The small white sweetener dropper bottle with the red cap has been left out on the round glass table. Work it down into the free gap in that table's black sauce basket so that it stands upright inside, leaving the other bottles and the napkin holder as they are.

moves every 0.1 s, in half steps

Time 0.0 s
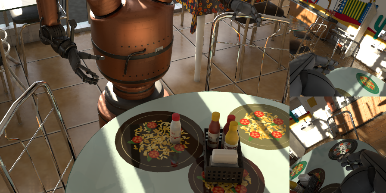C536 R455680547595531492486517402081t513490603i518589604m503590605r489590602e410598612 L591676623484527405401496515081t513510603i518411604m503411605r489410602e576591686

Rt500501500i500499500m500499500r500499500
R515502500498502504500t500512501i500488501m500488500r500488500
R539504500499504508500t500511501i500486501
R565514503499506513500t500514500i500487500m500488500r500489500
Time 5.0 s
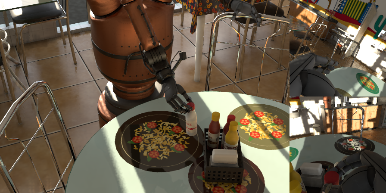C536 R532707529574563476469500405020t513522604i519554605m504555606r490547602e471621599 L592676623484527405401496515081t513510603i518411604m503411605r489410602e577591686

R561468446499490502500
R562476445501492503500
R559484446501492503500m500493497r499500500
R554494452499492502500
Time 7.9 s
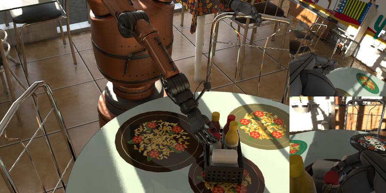C536 R551726512573566482478499403023t513520605i519555606m504556606r489548602e483670605 L592676623484527405401496515081t513510603i518411604m503411605r489410602e577591686

R500502500t500492500i500510500m500510500r500511500
Rt500494500r500515500
Rt500497500i499505500m500505500
hold
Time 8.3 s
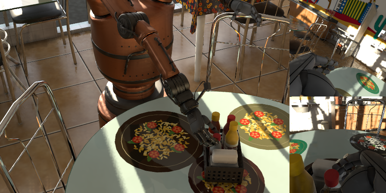C536 R551726512573566483478499403038t513514605i518565606m504565606r489562602e483671606 L592676623484527405401496515081t513510603i518411604m503411605r489410602e577591686

hold
Rt500501500r501501501
R484496493499502502500
R477492496
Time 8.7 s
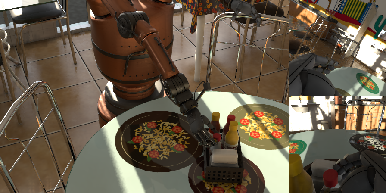C536 R550726511573566482477499403038t513514605i518565606m504565606r490564602e483669605 L592676623484527405401496515081t513510603i518411604m503411605r489410602e576591686

R489484510502500501500
R493480516
R476470515500498500500e458424466
R452456518e437406461 Le500502500
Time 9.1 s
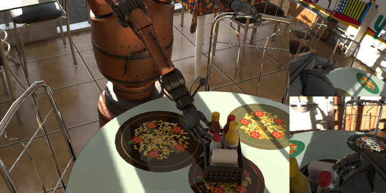C536 R546722514573567482477499403037t513515605i518565606m504565606r490564603e479652599 L592676623484527405401496515081t513510603i518411604m503411605r489410602e577591685

R439444523
R430446534
R428448542
R427454551
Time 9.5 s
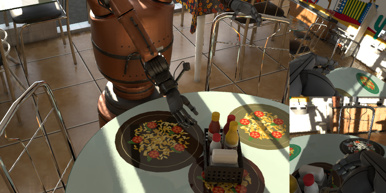C536 R532710521573566482477498403037t513515605i518565606m504565606r490564603e464630594 L592676623484527405401496515081t513510603i518411604m503411605r489410602e577591686

R432464553
R444474547
R460484535
R481494518
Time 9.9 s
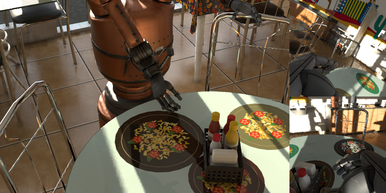C536 R520704531573566482477498403037t513515605i518565606m504565606r490564603e453618595 L591676623484527405401496515081t513510603i518411604m503411605r489410602e576591686

R496500505
hold
hold
hold
hold
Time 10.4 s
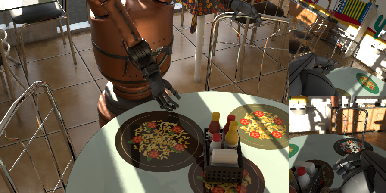C536 R519704532573566482478499403037t513515605i518565606m504565606r490564603e452617595 L591676623484527405401496515081t513510603i518411604m503411605r489410602e576591686

hold
hold
hold
hold
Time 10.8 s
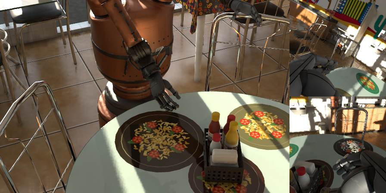C536 R519704532573566482478499403037t513515605i518565606m504565606r490564603e452617595 L591676623484527405401496515081t513510603i518411604m503411605r489410602e576591686

hold
hold
hold
hold
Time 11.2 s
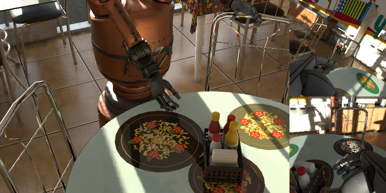C536 R519704532573566482478499403037t513515605i518565606m504565606r490564603e452617595 L592676623484527405401496515081t513510603i518411604m503411605r489410602e576591686

hold
hold
hold
hold
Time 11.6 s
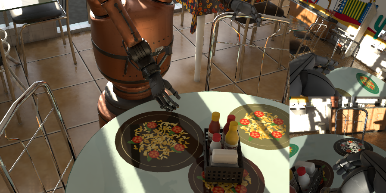C536 R519704532573566482478499403037t513515605i518565606m504565606r490564603e452617595 L592676623484527405401496515081t513510603i518411604m503411605r489410602e576591686

done
